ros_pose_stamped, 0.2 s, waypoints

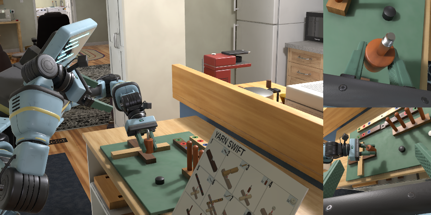R 397 -198 366, 60 63 -50, 48 -77 -41, 110. L 503 86 91, 36 -66 -66, -88 -48 0, 33. Base. Camera 664 -1414 682, -7 96 -28, 100 6 -3
right_pose: {position: {x: 0.3975, y: -0.1983, z: 0.3660}, orientation: {x: -0.853, y: -0.139, z: -0.399, w: 0.305}}
right_gripper: {position: 0.1100}
left_pose: {position: {x: 0.5026, y: 0.0862, z: 0.0908}, orientation: {x: 0.782, y: -0.466, z: 0.357, w: 0.210}}
left_gripper: {position: 0.0326}
base: {forward: 0.0000, left: 0.0000, turn_left: 0.000}

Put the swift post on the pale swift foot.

right_pose: {position: {x: 0.3973, y: -0.1980, z: 0.3661}, orientation: {x: -0.854, y: -0.139, z: -0.399, w: 0.305}}
left_pose: {position: {x: 0.4812, y: 0.1446, z: 0.0849}, orientation: {x: 0.792, y: -0.449, z: 0.361, w: 0.199}}
left_gripper: {position: 0.0004}
base: {forward: 0.0000, left: -0.0001, turn_left: 0.000}
